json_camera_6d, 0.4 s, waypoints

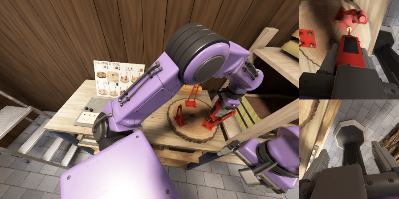R 283 220 324, 0 66 75, 53 64 -56, 94. L 368 59 539, 0 66 75, -20 74 -64, 46. Base. Head 58 49. Camera 665, 0 -66 -75
{"right": {"position": [0.283, 0.220, 0.324], "rotation": [0.849, -0.398, 0.346, 0.528, 0.641, -0.558], "gripper": 0.094}, "left": {"position": [0.368, 0.059, 0.539], "rotation": [0.979, 0.150, -0.137, -0.203, 0.738, -0.644], "gripper": 0.046}, "base": [0.000, 0.000, 0.000], "head": [1.013, 0.854]}

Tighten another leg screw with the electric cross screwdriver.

{"right": {"position": [0.284, 0.219, 0.325], "rotation": [0.849, -0.398, 0.347, 0.528, 0.640, -0.558], "gripper": 0.094}, "left": {"position": [0.367, 0.064, 0.545], "rotation": [0.979, 0.157, -0.130, -0.204, 0.735, -0.646], "gripper": 0.036}, "base": [0.000, 0.000, 0.000], "head": [1.013, 0.854]}
